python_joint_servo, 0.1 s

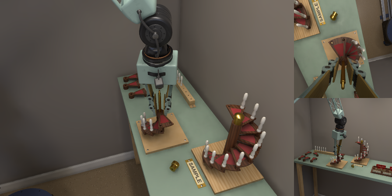R joints 8 50 96 14 33 95, 867 -70 130, 5 13 -99, -91 41 1, 27. Torso joints 270. Base. Camera 697 -617 652, 17 76 -63, 96 -27 -7
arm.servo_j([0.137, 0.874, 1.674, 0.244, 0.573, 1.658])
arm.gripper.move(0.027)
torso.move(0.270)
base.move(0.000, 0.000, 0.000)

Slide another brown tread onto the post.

arm.servo_j([0.137, 0.884, 1.681, 0.254, 0.553, 1.646])
arm.gripper.move(0.044)
